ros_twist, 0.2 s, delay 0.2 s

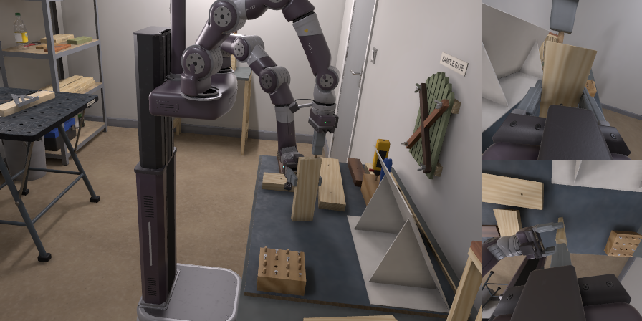R 435 -271 1102, -1 0 -100, 26 -97 -1, 0. L 417 -273 996, 26 -97 2, -97 -26 0, 70. Base. Camera 281 -1456 1572, -6 91 -41, 99 9 6

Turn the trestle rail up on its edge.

right_twist: {linear: {x: -0.109, y: -0.068, z: 0.113}, angular: {x: 0.01, y: 0.03, z: -0.26}}
right_gripper: {position: 0.050}
left_twist: {linear: {x: -0.001, y: -0.001, z: 0.000}, angular: {x: 0.00, y: 0.00, z: 0.00}}
left_gripper: {position: 0.059}
cmd_vel: {linear: {x: 0.000, y: 0.000}, angular: {z: 0.00}}
